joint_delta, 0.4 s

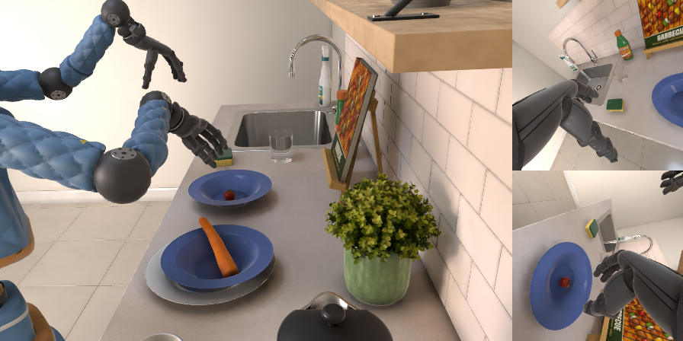R joints 64 57 -62 116 39 -65 2, 571 -280 146, 42 -41 -81, 70 71 0, 53, tips 17 11 124, 27 80 125, 6 80 125, -15 77 121. L joints 83 -8 -41 73 22 -109 45, 597 -30 310, 0 0 -100, -100 0 0, 96, tips 17 13 122, 29 -106 123, 6 -107 125, -18 -107 121. Torso joints 389. Camera -41 -1174 558, 59 70 -39, 75 -66 -6

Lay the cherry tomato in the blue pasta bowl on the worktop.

R477599525643516471550499t499501500i500501500m500501500r499504500 L501500500499500501499500
